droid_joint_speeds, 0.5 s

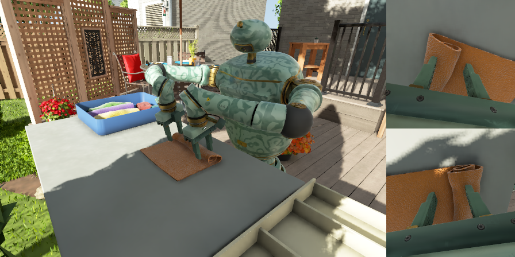R joints 116 24 -95 95 -108 113 115, 505 -83 846, -23 -1 -97, -96 -14 23, 51. L joints 108 27 -84 96 146 -124 28, 506 100 847, -23 0 -97, 97 6 -23, 48. Torso joints 149. Base. Camera 975 620 1232, -58 -72 -39, -78 62 1

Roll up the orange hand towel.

[0.10, 0.14, 0.08, 0.58, -0.34, -0.17, 0.54, 0.54, 0.08, 0.15, 0.06, 0.60, -0.48, 0.17, 0.30, 0.54, 0.000, 0.000, 0.000, 0.000]
